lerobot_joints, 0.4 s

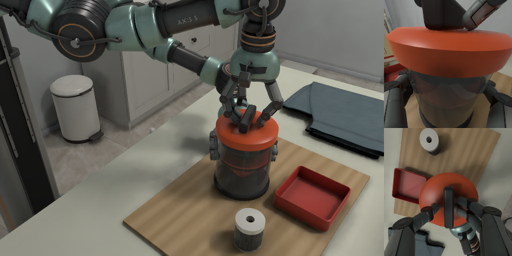R joints 55 -16 51 -10 -107 -168, 646 -84 985, -1 0 -100, -100 2 0, 32, tips 0 -25 145, 12 24 147, -12 24 147. L joints 33 -10 42 72 -59 -9, 642 -77 886, 34 -91 -26, -94 -35 0, 110, tips 0 64 146, 12 -63 147, -12 -63 147. Torso joints 757. Base. Camera 720 -687 1372, -25 78 -57, 95 30 0
{"right_j1.pos": 55.4, "right_j2.pos": -16.4, "right_j3.pos": 51.0, "right_j4.pos": -9.8, "right_j5.pos": -107.4, "right_j6.pos": -168.0, "right_grip.pos": 25, "right_thumb_x.pos": 0.0, "right_thumb_y.pos": -25.0, "right_thumb_z.pos": 145.4, "right_index_x.pos": 11.5, "right_index_y.pos": 24.4, "right_index_z.pos": 146.8, "right_middle_x.pos": -11.5, "right_middle_y.pos": 24.0, "right_middle_z.pos": 146.7, "left_j1.pos": 32.9, "left_j2.pos": -10.3, "left_j3.pos": 41.9, "left_j4.pos": 72.0, "left_j5.pos": -59.4, "left_j6.pos": -8.6, "left_grip.pos": 88, "left_thumb_x.pos": 0.0, "left_thumb_y.pos": 64.3, "left_thumb_z.pos": 146.3, "left_index_x.pos": 11.5, "left_index_y.pos": -63.3, "left_index_z.pos": 147.1, "left_middle_x.pos": -11.5, "left_middle_y.pos": -63.0, "left_middle_z.pos": 147.1, "t1.pos": 756.5, "forward.pos": 0.0, "left.pos": 0.0, "turn_left.pos": 0.0}

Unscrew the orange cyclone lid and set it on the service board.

{"right_j1.pos": 56.8, "right_j2.pos": -16.6, "right_j3.pos": 51.8, "right_j4.pos": -9.6, "right_j5.pos": -109.7, "right_j6.pos": -167.9, "right_grip.pos": 24, "right_thumb_x.pos": 0.0, "right_thumb_y.pos": -24.3, "right_thumb_z.pos": 145.4, "right_index_x.pos": 11.5, "right_index_y.pos": 23.5, "right_index_z.pos": 146.8, "right_middle_x.pos": -11.5, "right_middle_y.pos": 24.0, "right_middle_z.pos": 146.7, "left_j1.pos": 32.9, "left_j2.pos": -10.3, "left_j3.pos": 41.8, "left_j4.pos": 72.0, "left_j5.pos": -59.4, "left_j6.pos": -8.6, "left_grip.pos": 76, "left_thumb_x.pos": 0.0, "left_thumb_y.pos": 28.8, "left_thumb_z.pos": 147.0, "left_index_x.pos": 11.5, "left_index_y.pos": -34.8, "left_index_z.pos": 148.5, "left_middle_x.pos": -11.5, "left_middle_y.pos": -34.6, "left_middle_z.pos": 148.6, "t1.pos": 756.5, "forward.pos": 0.2, "left.pos": 0.0, "turn_left.pos": 0.0}
